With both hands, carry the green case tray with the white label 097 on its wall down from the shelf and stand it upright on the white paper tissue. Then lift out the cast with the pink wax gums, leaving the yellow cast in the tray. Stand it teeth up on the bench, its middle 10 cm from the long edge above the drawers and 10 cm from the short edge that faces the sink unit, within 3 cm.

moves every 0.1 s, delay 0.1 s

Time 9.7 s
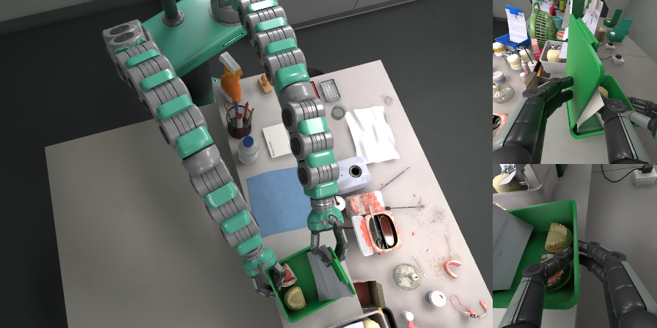C573 R523757236541564435411513457000t500494644i512508646m488508646e465688332 L558732255517543412403491477000t500509647i512491646m488492646e529696377

hold
hold
hold
hold
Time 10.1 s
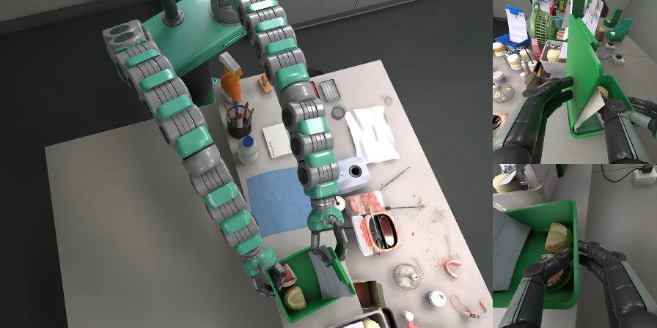C573 R523757236541564435411513457000t500493644i512508646m488508646e465688332 L558732255517543412403491477000t500508647i512491646m488491646e529696377

hold
hold
hold
R501499500 L500498500
R501497501 L500496501
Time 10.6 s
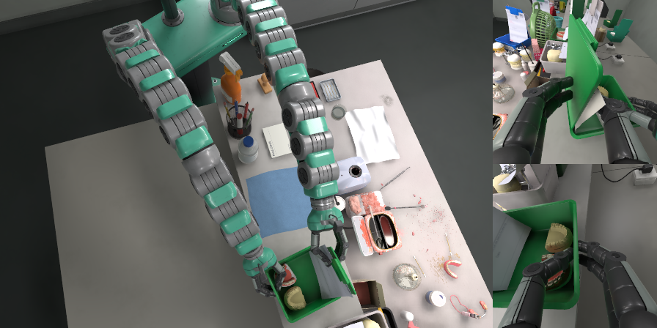C573 R523757236541564435411513457000t500493644i512508646m488508646e465688332 L558732255517543411403491477000t500508646i512491646m488491646e529696377

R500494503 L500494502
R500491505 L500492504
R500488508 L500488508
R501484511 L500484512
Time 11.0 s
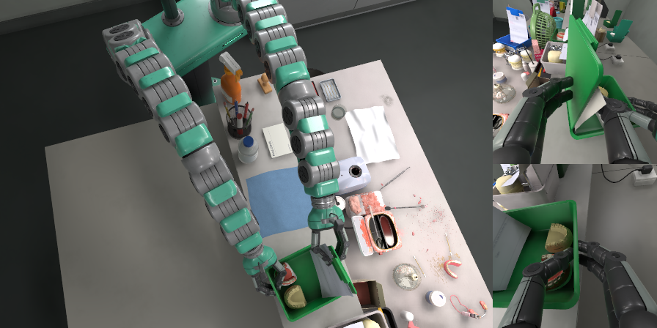C573 R523756237541564435411513457000t500493644i512508646m488508646e465686333 L558730256517543411403491477000t500508647i512491646m488491646e529694378

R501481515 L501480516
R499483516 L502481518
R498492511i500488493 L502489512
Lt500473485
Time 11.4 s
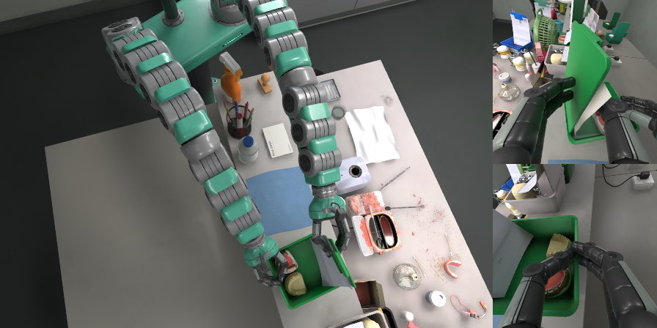C573 R524748244541564435411513456000t500494644i512500643m488507646e465679339 L558724262517543411403491477000t500510647i512494645m488492646e528685384

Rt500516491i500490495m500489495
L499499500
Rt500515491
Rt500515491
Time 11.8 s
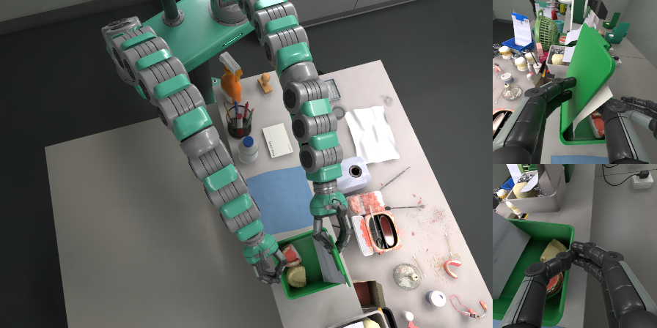C573 R523748244541564435411513457000t500498643i512502644m488502644e465678340 L559723263517543411403492477000t500509647i512495645m488490647e528684385

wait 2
R502499502500501500500t500511493i500493496m500492496 L502501501
R504497505500502500500t500496499i500506501m500505500 L505504503
R506495509500503500500t500483502i500519503m500518503 L509509506
R508496512500504500500t500482502i500520503m500517502 L511513508
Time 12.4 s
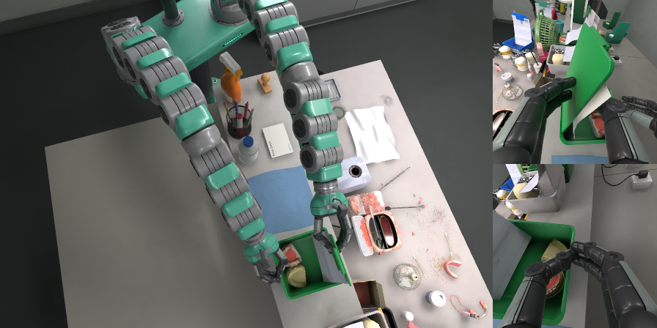C573 R524748245540564434410513458000t500497643i512503644m488503644e466678341 L560724264517543411403492477000t500509647i512495645m488490647e529684385

R508497512500505500500t500482503i500517502m500517502 L513514508
R508498512500504500500 L512514507
R506499511500504500500 L510512506
R504500508t500499500i500501500m500501500 L506510505
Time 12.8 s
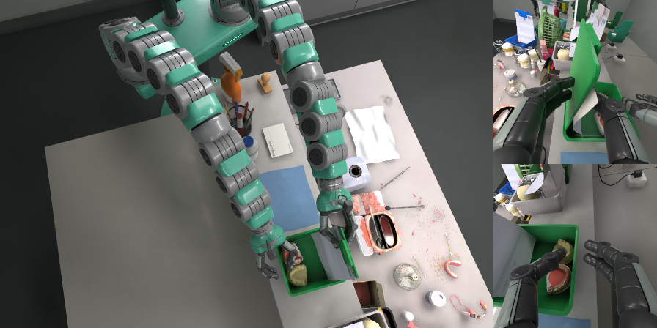C573 R528746251536564432408513464030t500476645i512524647m488523647e472678349 L565730267517543411403491477000t500508647i512493646m488490647e533685387

R503501505501502500500 L504507504
Ri500499500
Lt500476486m500519491
L499501500
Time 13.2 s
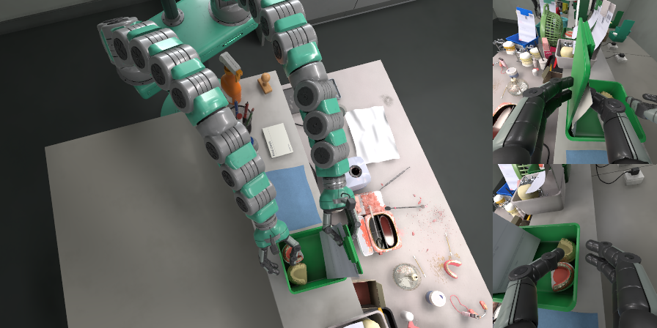C573 R529746253534564431407514467031t500476645i512524647m488523647e473678350 L567732268517543411403491477000t500508646i512492646m488490647e534686387

hold
R500500500
hold
hold
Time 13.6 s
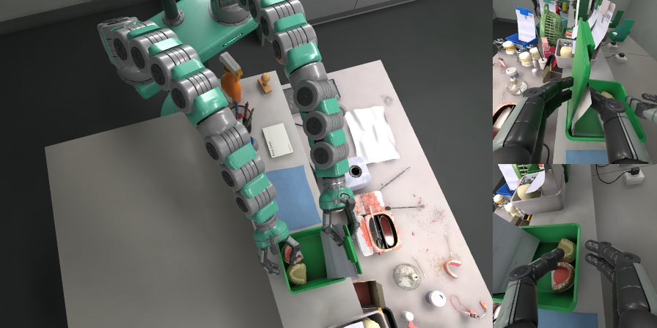C573 R529746252534564431407514466030t500476645i512523647m488523647e473678350 L567732268517543411403491477000t500508646i512492646m488490647e534686387

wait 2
R501508503500503500500t500503500i500497500m500497500
R502517506500505500500t500505500i500495500m500495500
R503523505500505500500i500495500m500495500
R502524503500504500500t500505500i500495500m500495500
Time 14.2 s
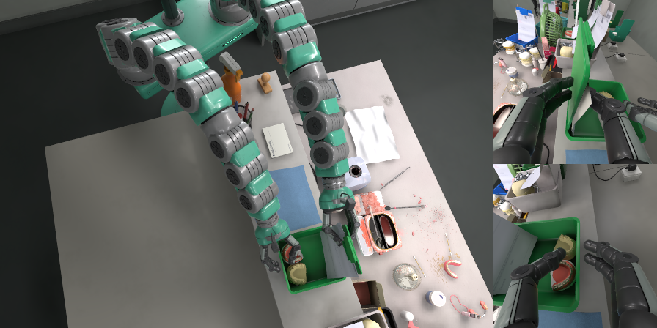C573 R529752254530564430405513472022t500480645i512519647m488519647e476683352 L567732268517543411403491477000t500508646i512492646m488490647e534686387

R502520501t500505500i500495500m500495500
R502513500t500505500i500495500m500495500
R501506499t500505500i500495500m500495500
Rt500505500i500495500m500495500
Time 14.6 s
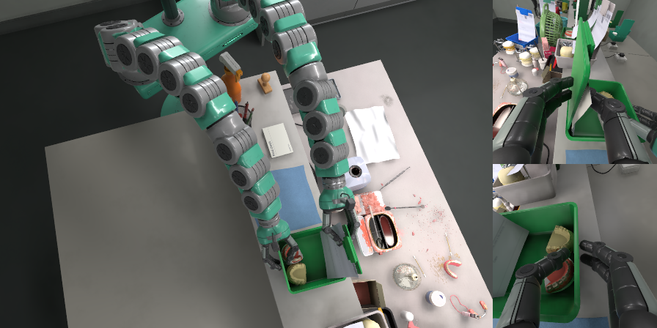C573 R530758254529564429405513473012t500485645i512515647m488515647e477688352 L567732268517543411403491477000t500508646i512492646m488490647e534686387

Rt500505500i500495500m500495500
Rt500505500i500495500m500495500
Rt500505500i500495500m500495500
Rt500505500i500499499m500500499
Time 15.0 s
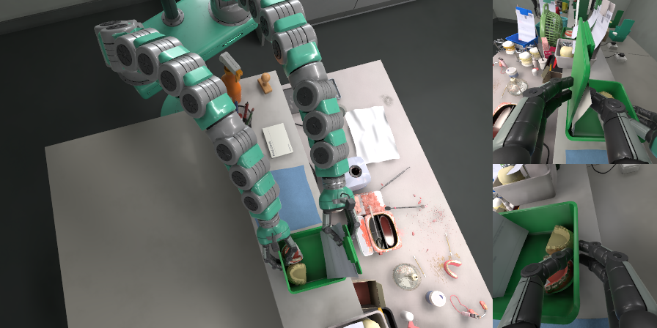C573 R530758254529564429405513473002t500491645i512510647m488510647e477688351 L567732268517543411403491477000t500508646i512492646m488490647e534686387

Rt500504498i500495498m500495498
Rt500512493i500488494m500488494
Rt500518488i500482491m500481491
Rt500518489i500482491
hold
Rt500518490
hold
R501498501 L500499500
R501496501 L500498501
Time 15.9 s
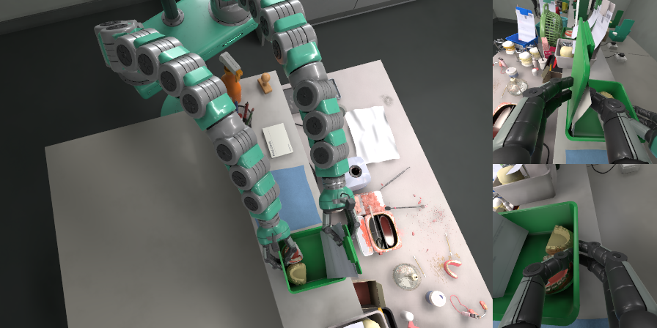C573 R530758254529564429405513473000t500494644i512508646m488508646e477688351 L567732268517543411403491477000t500508646i512492646m488490647e534685387

R501493502 L500495501
R501491502 L500492502
R502487504 L501488504
R503484506 L502486506
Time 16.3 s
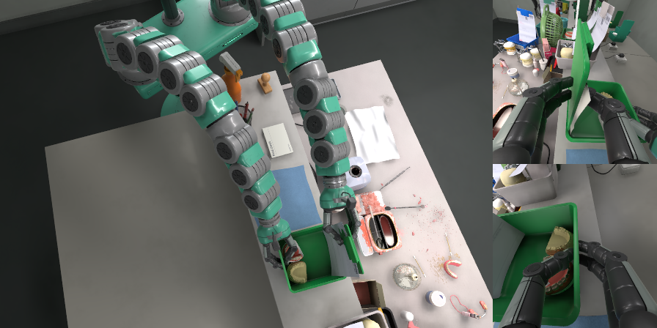C573 R530756255529565429405513473000t500494644i512508646m488508646e477685353 L567729269517543411403491477000t500508646i512492646m488490647e534683389

R504482508 L503484507
R505484509 L503484508
R504490506 L502489505
hold
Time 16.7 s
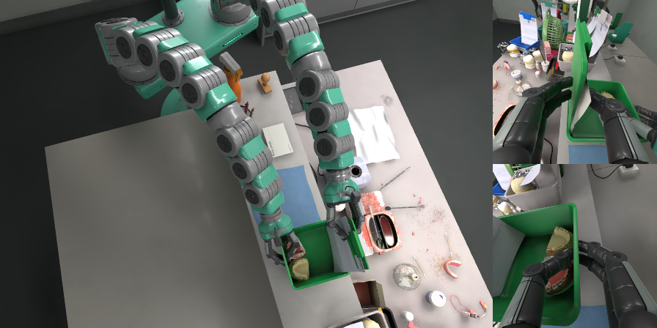C573 R531749258529564429405513473000t500494644i512508646m488509646e478681356 L568723272517543411403491477000t500507646i512491646m488490647e534679392

R501499501 L500498500
hold
hold
L499499499
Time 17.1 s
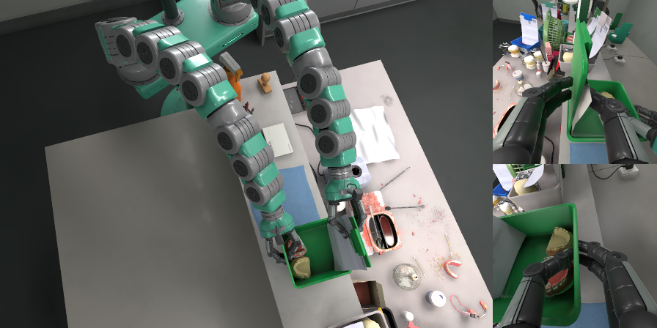C573 R531749258529564429405513473000t500494644i512508646m488509646e478681356 L569723272517543411403491477000t500507646i512491646m488490647e535679392

hold
R503498502 L501497501
R510493505499499500500 L507492505500499500500
R518489509499497500500 L515488511500497500500
R526485514500496500500 L522484518500496500500
R532483519500495500500 L527482524500495500500
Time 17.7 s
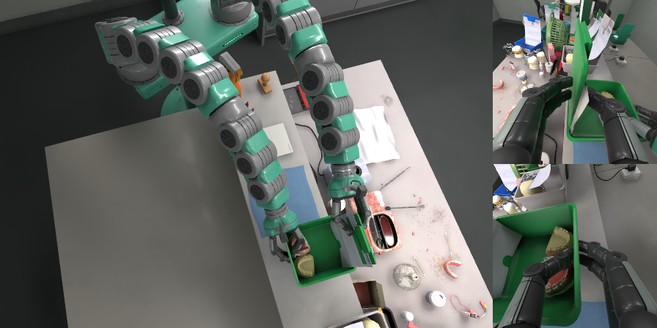C573 R536746260530564429405513471000t500494644i512508646m488509646e480680358 L573720276520543412404491474000t500507646i512491646m488490647e537675395

R537482525500493499500 L532481531500494500500
R540484529500492499500 L534483536500493500500
R540487533500491499500 L534486541501492500500
R539491535500491499500 L532490543501492500500
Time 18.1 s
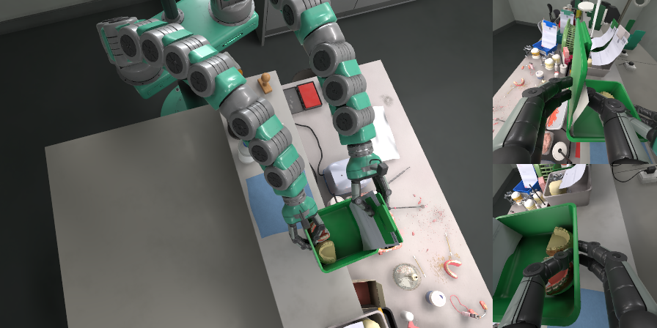C573 R552739271537564433408513462000t500494644i512508646m488509646e485678363 L587713289528543414407491465000t500507646i512491646m488490647e541667406

R537493537500491499500 L530492545501493501500
R536496539500491499500 L529495546501493501500
R534498541500491498500 L528498547501492500500
R532500542500492498500 L526500549501493500500
